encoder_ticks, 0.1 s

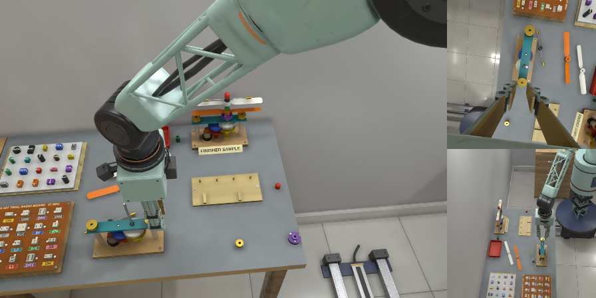R joints 59 51 88 0 41 -29, 482 -755 122, 0 -1 -100, -50 -86 1, 30. Torso joints 155. Base. Camera 600 -331 879, -37 -51 -78, -81 58 1
2720,2623,3046,2048,2517,1719,30,155,0,0,2048

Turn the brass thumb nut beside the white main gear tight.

2715,2645,2989,2048,2559,1725,30,155,0,0,2049
